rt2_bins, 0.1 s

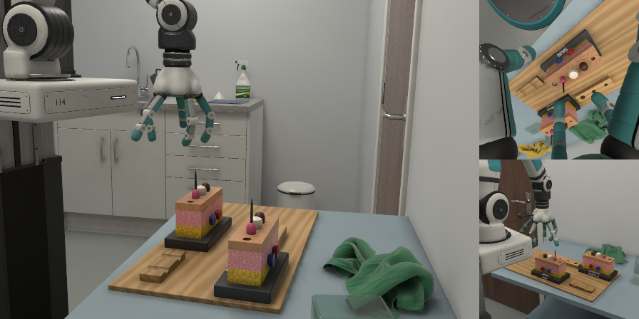R 365 83 1009, 0 0 -100, 99 15 0, 85, tips 0 -59 146, 112 -36 129, 35 48 147, -20 28 147, -112 -36 129. Camera 960 -821 1170, -43 88 -19, 90 45 2

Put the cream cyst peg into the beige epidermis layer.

1 128 128 128 128 128 128 117 128 128 128 128 128 128 128 128 128 128 128 128 128 128 128
